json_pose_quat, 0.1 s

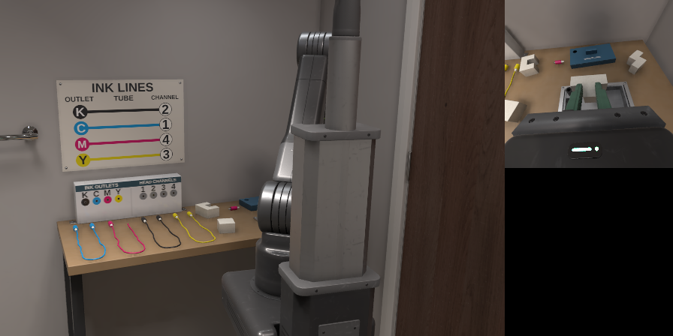R 606 -206 109, 83 13 -55, 15 -99 0, 24. Base. Camera -938 379 569, 93 -28 -23, -28 -96 2
{"arm": {"position": [0.606, -0.206, 0.109], "rotation": [0.036, -0.877, -0.068, -0.475], "gripper": 0.024}, "base": [0.000, 0.000, 0.000]}

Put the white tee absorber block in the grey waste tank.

{"arm": {"position": [0.606, -0.205, 0.108], "gripper": 0.000}}
